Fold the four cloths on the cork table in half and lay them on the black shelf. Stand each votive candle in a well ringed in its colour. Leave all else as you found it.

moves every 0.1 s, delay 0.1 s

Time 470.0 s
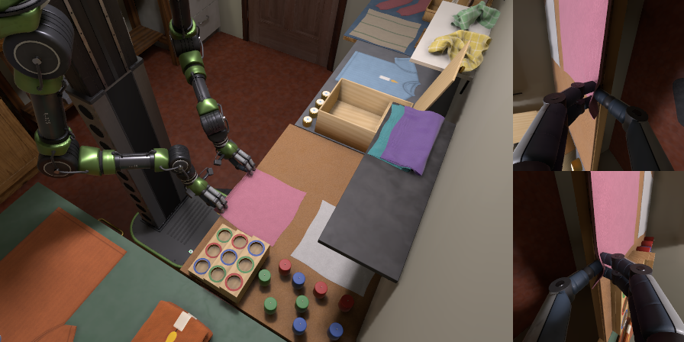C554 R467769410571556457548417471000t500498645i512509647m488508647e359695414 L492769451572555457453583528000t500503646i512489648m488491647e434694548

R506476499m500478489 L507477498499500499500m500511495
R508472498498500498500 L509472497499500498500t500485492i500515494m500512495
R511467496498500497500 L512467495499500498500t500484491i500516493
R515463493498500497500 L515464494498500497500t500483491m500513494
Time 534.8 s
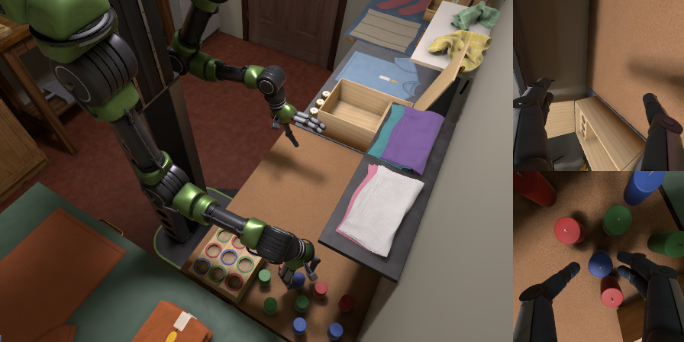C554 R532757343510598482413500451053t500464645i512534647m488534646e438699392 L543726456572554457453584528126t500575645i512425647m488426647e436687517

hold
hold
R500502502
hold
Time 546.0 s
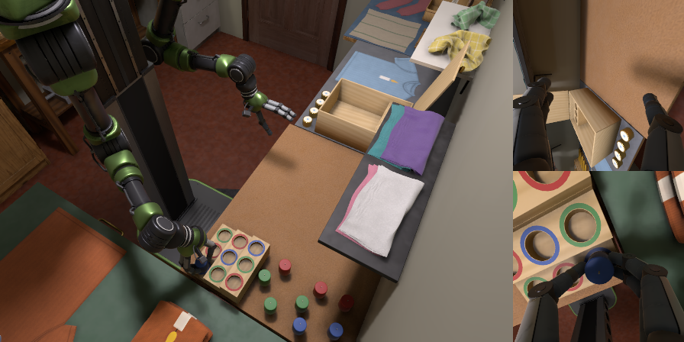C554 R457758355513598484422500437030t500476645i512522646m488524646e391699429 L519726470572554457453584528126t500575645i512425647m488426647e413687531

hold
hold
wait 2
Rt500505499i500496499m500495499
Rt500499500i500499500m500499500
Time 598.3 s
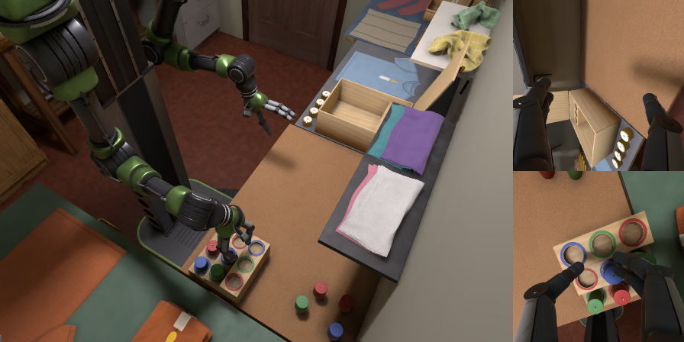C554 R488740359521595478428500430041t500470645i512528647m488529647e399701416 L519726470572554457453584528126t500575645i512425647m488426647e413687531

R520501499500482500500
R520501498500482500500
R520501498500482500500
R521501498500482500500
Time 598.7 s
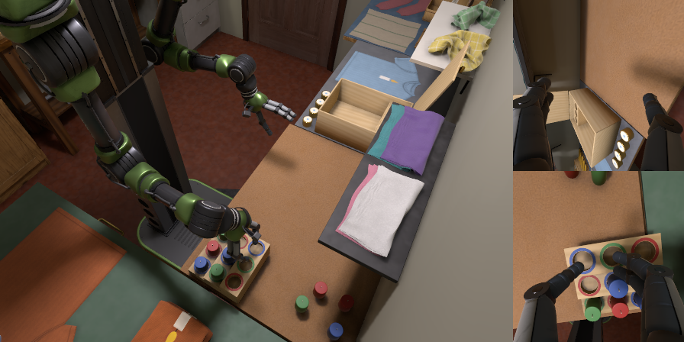C554 R494740359526595483444500417041t500470645i512528647m488529647e406700410 L519726470572554457453584528126t500575645i512425647m488426647e413687531

R521501498500483500500
R519501498500484500500
R516501498500486500500
R513501498500489500500
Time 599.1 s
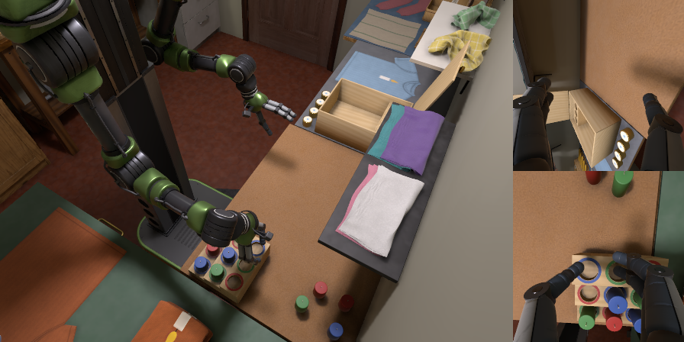C554 R501740358529595488461500408041t500470645i512528647m488529647e413699405 L519726470572554457453584528126t500575645i512425647m488426647e413687531

R510501499500491500500
hold
hold
hold
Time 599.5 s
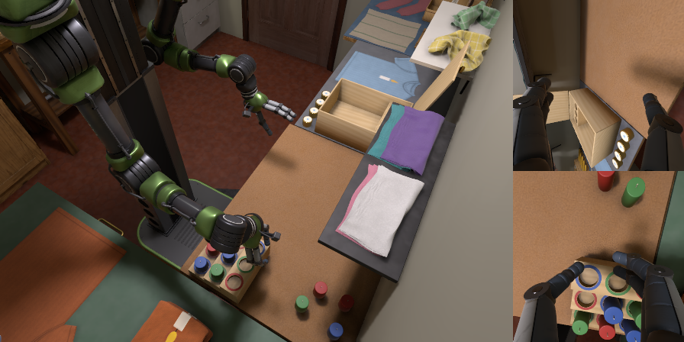C554 R505741357530595491472500404041t500470645i512528647m488529647e418698401 L519726470572554457453584528126t500575645i512425647m488426647e413687531

hold
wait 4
B504500500
B514500500
B529500500
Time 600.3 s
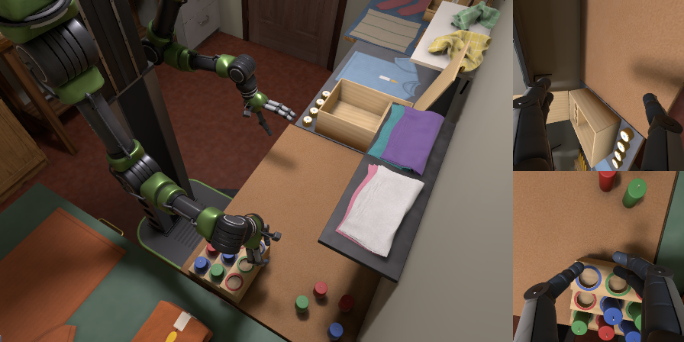C554 R505740357530595491472500404041t500470645i512528647m488529647e418698401 L520726470572554457453584528126t500575645i512425647m488426647e413687531

R503503499 B541500500
B548500500
R505504498 B547500500
B540500501
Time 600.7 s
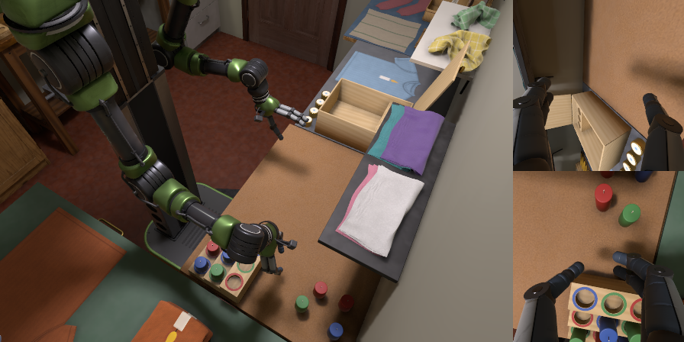C554 R518740349530595491472500404041t500470645i512528647m488529647e431698393 L532726462572554457453584527126t500575645i512425647m488426647e426687523

B527500501
hold
hold
hold
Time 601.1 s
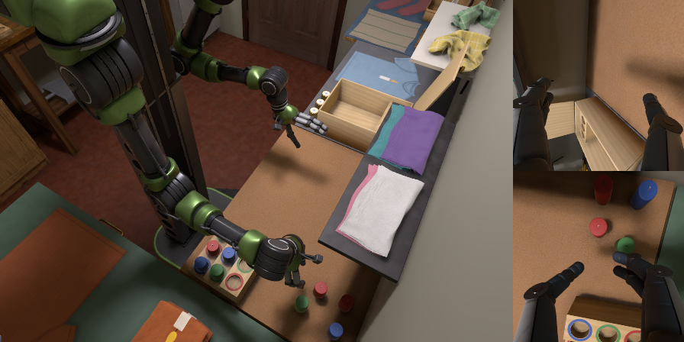C554 R530741342529595492473500404041t500470645i512528647m488529647e442698387 L545726455572555458453584528126t500575645i512425647m488426647e436686517

hold
R504503499500500501500
hold
hold
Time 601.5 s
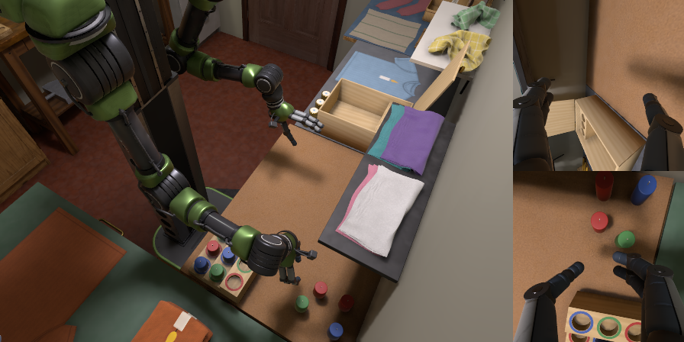C554 R527740344530595491473500404041t500470645i512528647m488529647e441698387 L542726457573554457453584527126t500575645i512425647m488426647e436687518

hold
hold
hold
hold
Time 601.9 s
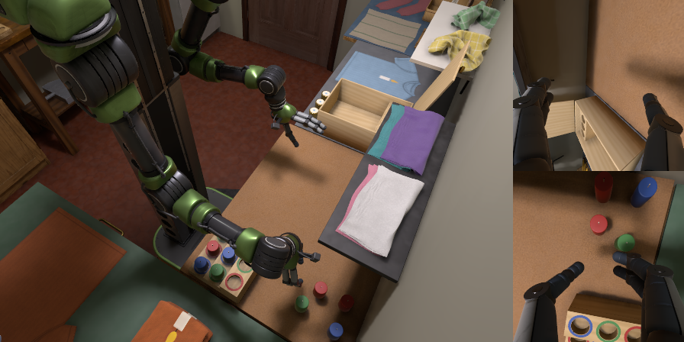C554 R529741343529595492473500404041t500470645i512528647m488529647e442698387 L543726456572554458453584528126t500575645i512425647m488426647e436687517

hold
hold
R505504499500498500500
R509507497500496500500
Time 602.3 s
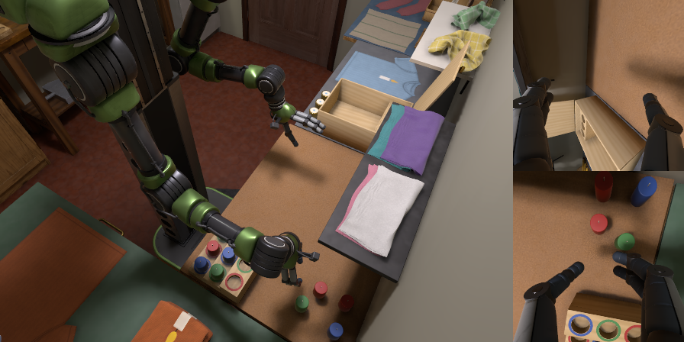C554 R528741343529595492473500404041t500470645i512528647m488529647e442698387 L543726456572554458453584528126t500575645i512425647m488426647e436687517

R516512495500493500500
R521516493500491500500
R526519491500491500500
R527519491500491500500
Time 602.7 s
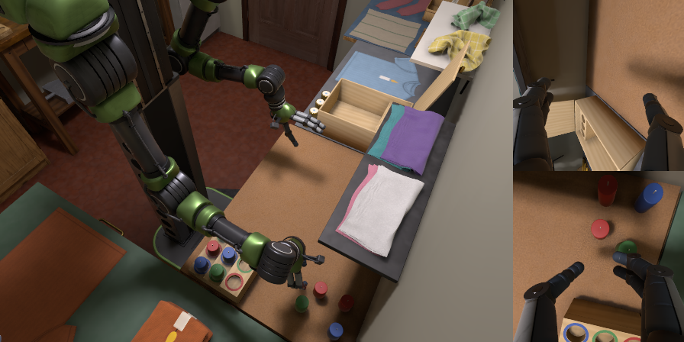C554 R533744341530595494479500402041t500470645i512528647m488529647e446696384 L543726456572554458453584527126t500575645i512425647m488426647e436687517

R528519491500492500500
R527518492500493500500
R524515494499495500500
R520512496499496499500
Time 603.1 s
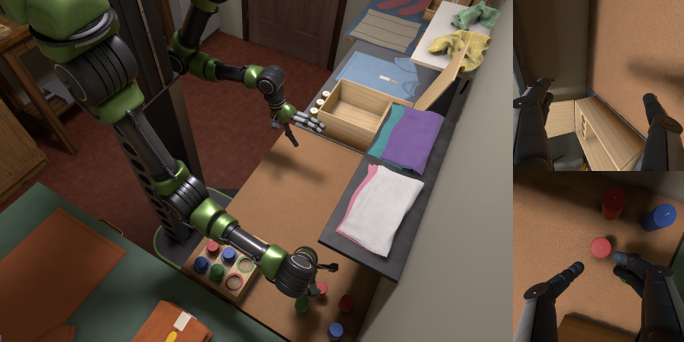C554 R542750338530595497488501401041t500470645i512528647m488529647e455692377 L543726456572554458453584528126t500575645i512425647m488426647e436687517

R512507498
R506504500
R502501501500500500500
hold
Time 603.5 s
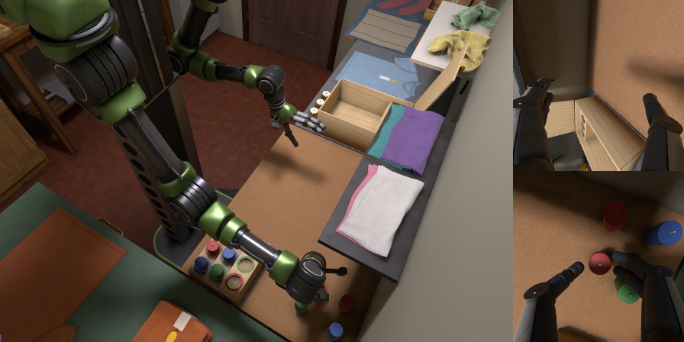C554 R547753336531595497491500400041t500470645i512528647m488529647e461689374 L543726456572554458453584528126t500575645i512425647m488426647e436687518

hold
hold
R500503501t500495500i500505500m500504500
R500506501
R500510501t500496500i500504500
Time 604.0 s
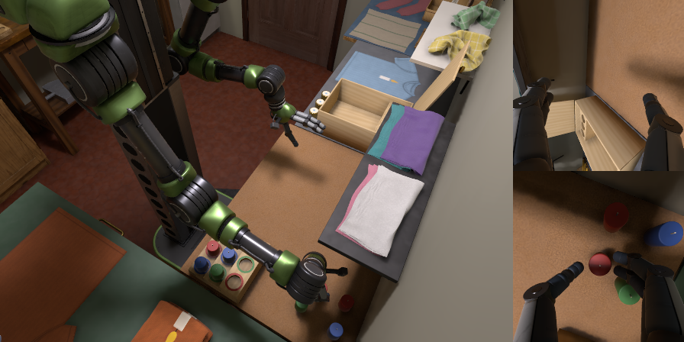C554 R547753337531595497491500400044t500469645i512530647m488530647e461689374 L543726456572554458453584528126t500575645i512425647m488426647e436687518

R500512501
R500514501
R500514501
R500513501
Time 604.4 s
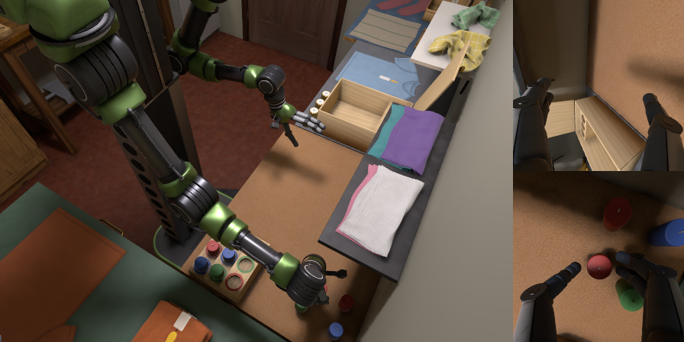C554 R547757336531595498491500400049t500466645i512533647m488532647e462688374 L543726456572554458453584528126t500575645i512425647m488426647e436687518

R500510501
hold
R499503502
hold
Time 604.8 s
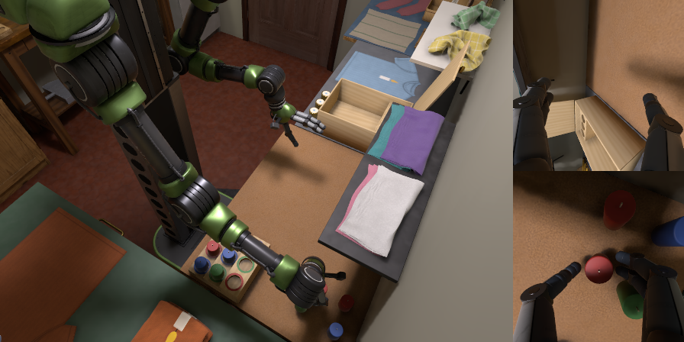C554 R547760336531595498491500400049t500466645i512533647m488532647e462688373 L543726456572554458453584528126t500575645i512425647m488426647e436687518

hold
R500500501
Rt500504500i500496500m500496500
Rt500505500i500495500m500495500
Rm500495500
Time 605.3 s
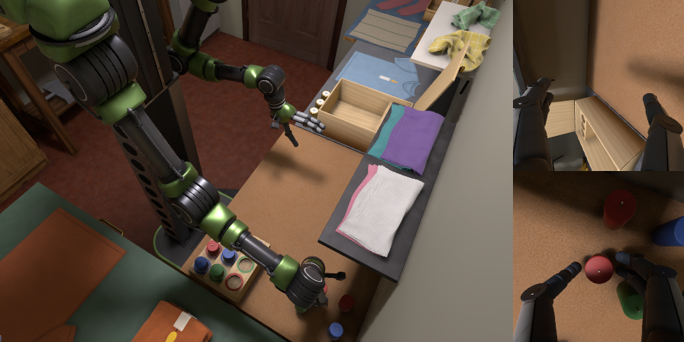C554 R547761336531595497491500400047t500467645i512531647m488531647e462688373 L543726456572554458453584528126t500575645i512425647m488426647e436687518

Rt500505500i500495500m500495500
Rt500505500i500495500m500495500
Rt500505500i500495500m500495500
Rt500505500i500495500m500495500
